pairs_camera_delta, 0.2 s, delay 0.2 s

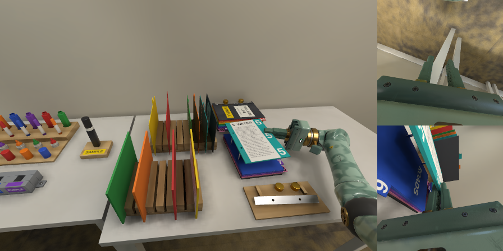R 297 25 622, -95 -13 27, -7 -79 -61, 5. L -189 486 475, 18 62 77, -97 24 3, 28. Base. Head -12 37. Camera 1336, 0 -80 -61

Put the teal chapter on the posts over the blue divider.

R: position x=+0 y=+9 z=+6 rotation rx=-0.1 ry=-0.1 rz=+0.1 grip=-5 | L: position x=+0 y=+0 z=+0 | base forward=+0 left=+0 turn_left=+0.0
